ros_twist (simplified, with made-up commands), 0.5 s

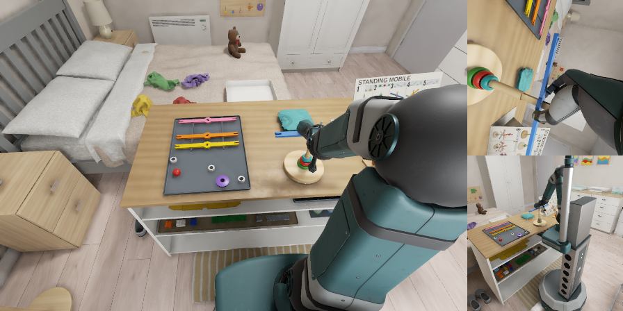R 528 -182 1001, 40 -73 -55, 86 51 -4, 22, tips 15 21 124, 15 72 126, 6 44 68. Base. Head -5 50. Camera 17 166 1520, 64 -6 -77, -10 -100 0

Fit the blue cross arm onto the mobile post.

twist: {linear: {x: -0.002, y: 0.000, z: -0.065}, angular: {x: 0.00, y: 0.00, z: 0.00}}
gripper: {position: 0.007}
thumb: {thumb_x: 0.000, thumb_y: 0.000, thumb_z: 0.000}
index: {index_x: 0.000, index_y: 0.000, index_z: 0.000}
middle: {middle_x: 0.000, middle_y: 0.000, middle_z: 0.000}
cmd_vel: {linear: {x: 0.000, y: 0.000}, angular: {z: 0.000}}
head: {pan: 0.00, tilt: 0.00}
